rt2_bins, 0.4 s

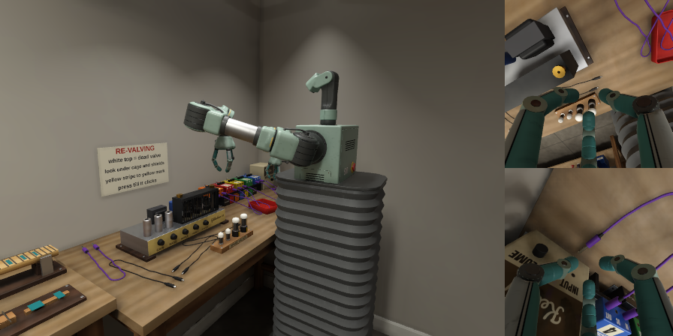R 570 -552 96, 12 3 -99, -19 98 0, 33, tips 0 -24 146, 21 12 146, -21 12 147. L 454 122 265, 0 0 -100, 4 -100 0, 31, tips 0 24 147, 20 -12 146, -20 -12 146. Base. Camera -315 1071 482, 54 -82 -17, -84 -55 1

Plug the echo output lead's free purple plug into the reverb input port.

0 128 128 126 128 128 128 197 128 128 128 128 128 128 128 128 128 128 128 128 128 128 128 198 128 128 128 128 128 128 128 128 128 128 128 128
